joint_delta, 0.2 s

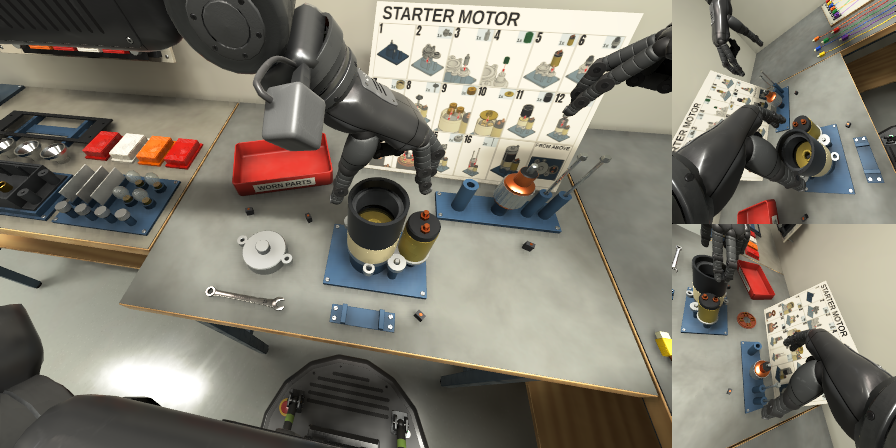R joints 123 67 -87 101 117 -78 -18, 461 -273 1063, 0 0 -100, 56 83 0, 96, tips 15 -12 123, 23 105 124, 6 104 125, -10 40 66, -21 39 60. L joints 132 38 -98 123 109 -50 18, 357 2 1019, 0 -2 -100, -36 93 -2, 95, tips 15 8 124, 24 -101 126, 7 -102 125, -10 -40 66, -22 -39 60. Torso joints 197. Base. Camera 138 12 1268, 53 12 -84, 17 -98 -3

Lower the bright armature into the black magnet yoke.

Rt500500500i500501500m501503500r500500500l500500500 L500500500500500500500501t500500500i500499500m500500500l500500500 B500500500
